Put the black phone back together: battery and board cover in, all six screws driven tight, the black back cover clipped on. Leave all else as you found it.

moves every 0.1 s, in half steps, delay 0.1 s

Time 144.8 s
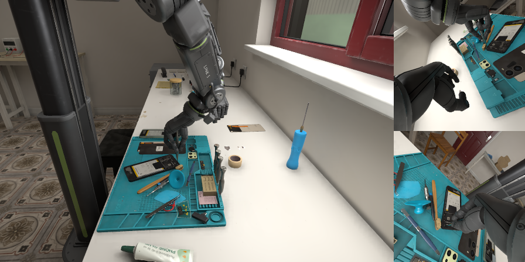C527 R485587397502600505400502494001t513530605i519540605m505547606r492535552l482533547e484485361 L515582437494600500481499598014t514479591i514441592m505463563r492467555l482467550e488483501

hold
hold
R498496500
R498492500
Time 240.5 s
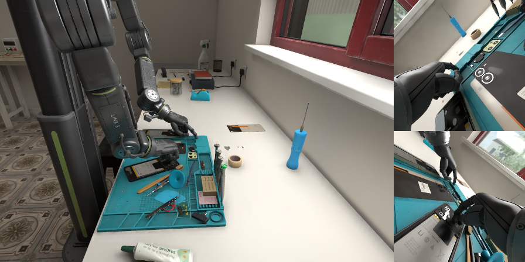C527 R480602400523595522569468565000t512548601i519536600m503538600r492535551l482534546e454499347 L488605444523597497403523509000t528435579i524403600m505467554r492468549l482469546e438522505

L504514503i500509504
R498514502 L504516501i500510504
Rt495493503 Li500511505
Li500510504
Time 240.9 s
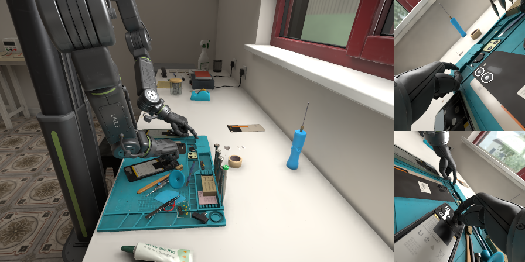C527 R480602400523595522569468565000t512548601i519536600m503538600r492535551l482534546e454499347 L488605444524597497403524509000t528435579i524403600m505467554r492468549l482469546e438522505

Rt495493502
Rt495493502 Li500513505
Li500512505
Li500513505
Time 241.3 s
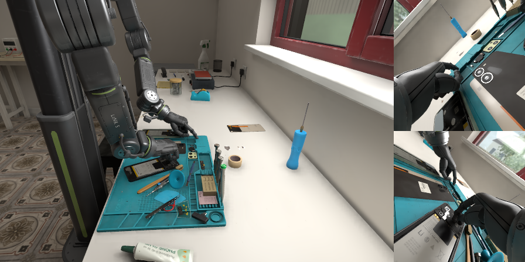C527 R480602400523595522569468565000t511548601i519536600m503538600r492535551l482534546e454499347 L488605444524597496403524509000t528435579i524403600m505467554r492468549l482469546e438522504

Li500515505
hold
Li500516505
hold
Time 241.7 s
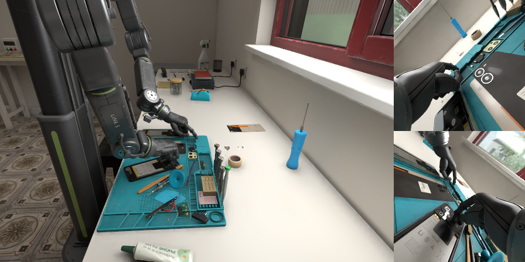C527 R480602400523595522569468565000t511548601i519536600m503538600r492535551l482534546e454499347 L488605444524597496403524509000t528435579i524404601m505467554r492468549l482469546e438522504

Li500516505
Li500516505
Li500517505
hold
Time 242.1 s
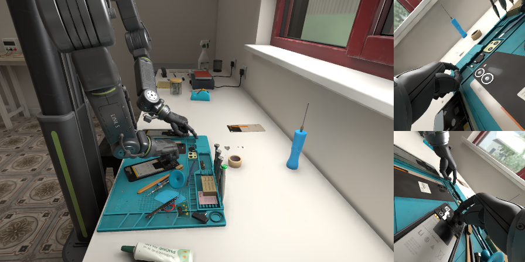C527 R479602400523595522569468565000t511548601i519536600m503538600r492535551l482534546e454499347 L488605444524597496403525509000t528435579i524405601m505467554r492468549l482469546e438522504

Li500518505
L501516504i500519505
L501504504
L500490502i500520505
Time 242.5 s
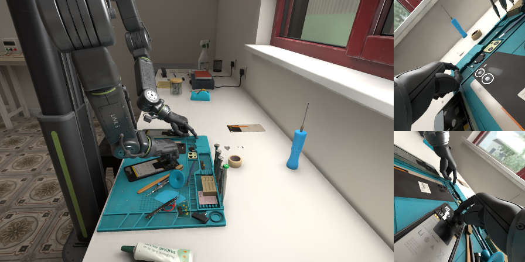C527 R480602400523595522569468565000t511548601i519536600m503538600r492535551l482534546e454499347 L488605444524597496403524509000t528435579i525406601m505467554r492468549l482469546e438522505

L498480486503508509500
L495474467503514507500
R498514502 L492478446504524503500i499514503
L491486430502530500500i499506500
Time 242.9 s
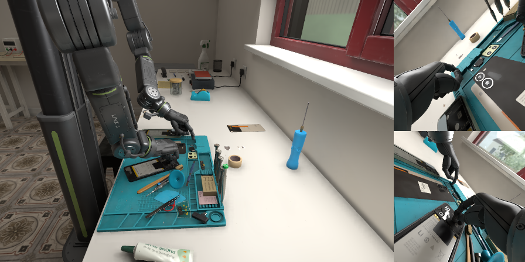C527 R480602400523595522569468565000t511548601i519536600m503538600r492535551l482534546e454499347 L487601440521598496404522515000t528435579i524424606m505467554r492468549l482469546e438522506

L492494422502534498500i500492499
L494500422500534498500i500487498
L497508443500526498500i500489498
L499518465i500492498
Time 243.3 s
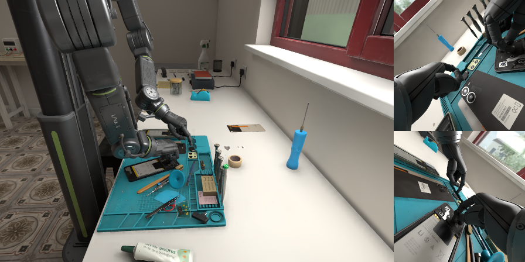C527 R480602400523595522569468565000t511548601i519536600m503538600r492535551l482534546e454499347 L486601428522597494408523532000t528435579i524414604m505467554r492468549l482469546e440521499

L500518486i500494498
hold
hold
hold
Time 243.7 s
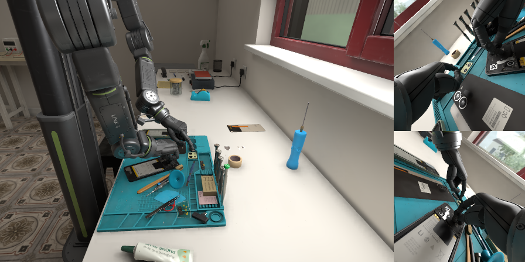C527 R480602400523595522569468565000t511548601i519536600m503538600r492535551l482534546e454499347 L486603426522597493409523535000t528435579i524408602m505467554r492468549l482469546e441521496

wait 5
L502502500
hold
hold
hold
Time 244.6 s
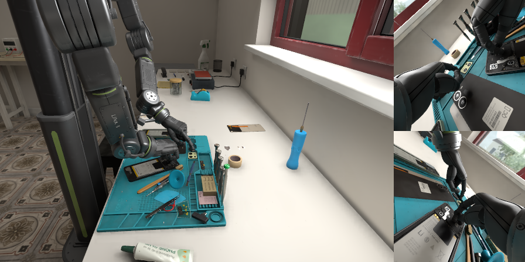C527 R480602400523595522569468565000t511548601i519536600m503538600r492535551l482534546e454499347 L487604426522597493409523535000t528435579i524408602m505467554r492468549l482469546e441521496

L502504500498500498500
L502508500495500495500
L500512500
L500514502
L502512500
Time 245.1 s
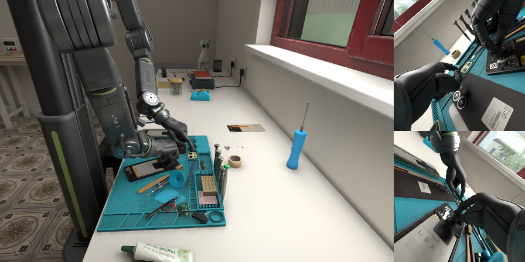C527 R480602400523595522569468565000t511548601i519536600m503538600r492535551l482534546e454499347 L487605426524597491409525534000t528435579i524408602m505467554r492468549l482469546e440521495

L504512503
L506508501
L506506501
hold
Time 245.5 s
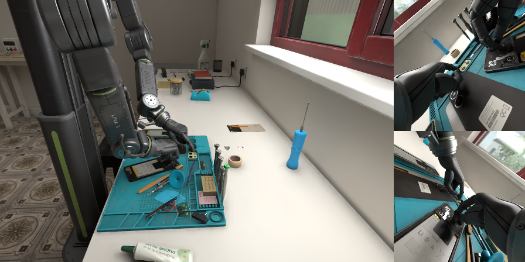C527 R480602400523595522569468565000t511548601i519536600m503538600r492535551l482534546e454499347 L487607426524597491410526534000t528435579i524408602m505467554r492468549l482469546e441521493

hold
Li500499499
hold
hold
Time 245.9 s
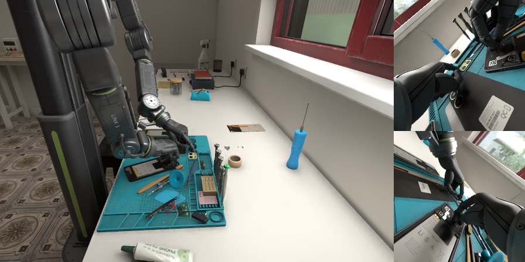C527 R480602400523595522569468565000t511548601i519536600m503538600r492535551l482534546e454499347 L488607426524597491410526534000t528435579i524408602m505467554r492468549l482469546e441521493

hold
hold
Li501500500
hold
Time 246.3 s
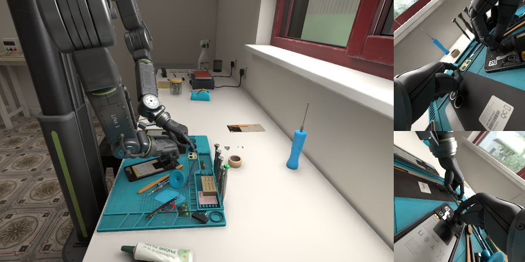C527 R480602400523595522569468565000t511548601i519536600m503538600r492535551l482534546e454499347 L488607426524597491410526534000t528435579i524408602m505467554r492468549l482469546e441521493

hold
L502502500
L504502501i499500500
hold
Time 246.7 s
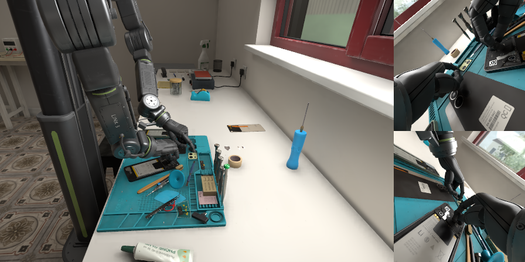C527 R480602400523595522569468565000t511548601i519536600m503538600r492535551l482534546e454499347 L488607426524597490410526534000t528435579i525409602m505467554r492468549l482469546e441521493

L506502501
hold
Ri506505503 Li499500500
hold
L506502501i499499500
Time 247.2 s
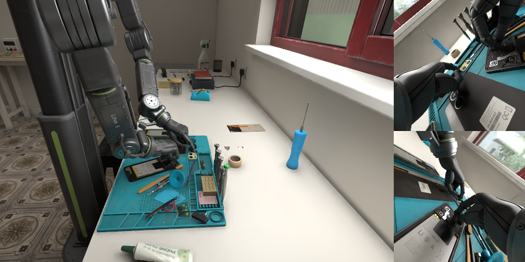C527 R480602400523595522569468565000t511548601i519536600m503538600r492535551l482534546e454499347 L488607426524597490410526534000t528435579i525409602m505467554r492468549l482469546e441521493

L506500503
L506498503
L506496503i498497500
L504494501i498496499
L506494503
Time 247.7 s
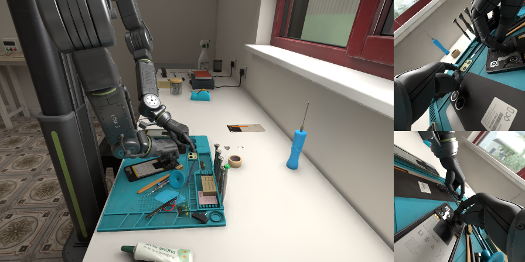C527 R480602400523595522569468565000t511548601i519536600m503538600r492535551l482534546e454499347 L488606426524597490410526535000t528435579i525411603m505467554r492468549l482469546e441521493

L506492503i498493497
hold
Li498492497
Li498491497
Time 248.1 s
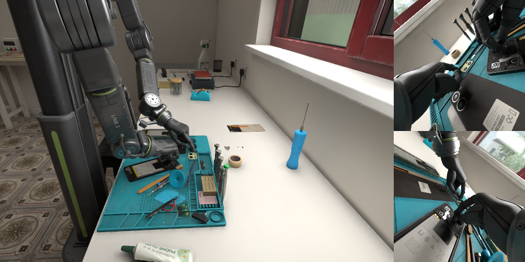C527 R480602400523595522569468565000t511548601i519536600m503538600r492535551l482534546e454499347 L488605426523597491410525535000t528435579i525412604m505467554r492468549l482469546e441521494

hold
Li497490496
Li497489495
Li497488495
L506494503
L508492503i497489496
L508490503
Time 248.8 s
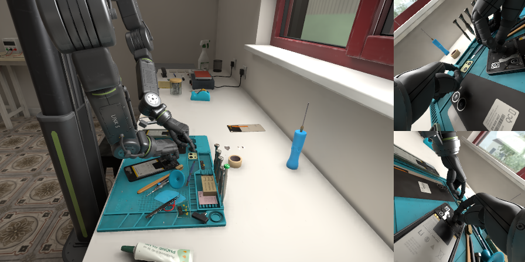C527 R480602400523595522569468565000t511548601i519536600m503538600r492535551l482534546e454499347 L488605426523597491410525535000t528435579i524412604m505467554r492468549l482469546e441521495

Ri505505503 Li497487494
L506492503i497486493
Li497485493
hold
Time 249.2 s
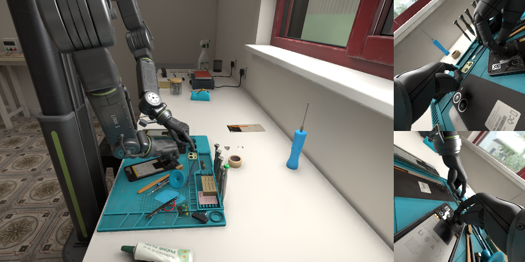C527 R479602400523595522569468565000t511548601i519536599m503538600r492535551l482534546e454499347 L488604426523597491410525535000t528435579i524412603m505467554r492468549l482469546e441521495

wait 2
Li497485493
L508496503i496484493
L508494503
L508492503
L508490503i496484493
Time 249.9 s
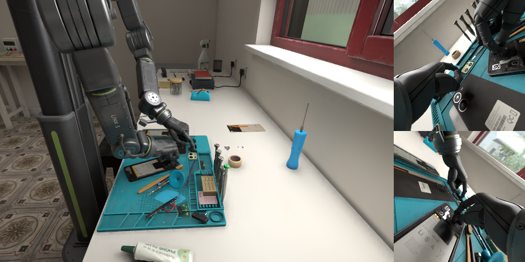C527 R479602400523595522569468565000t511548601i519536599m503538600r492535551l482534546e454499347 L488604426523597491410525535000t528435579i524411603m505467554r492468549l482469546e441521496

L508492503i496483493
Li497483492
Li497483492
R498516502 Li498482491
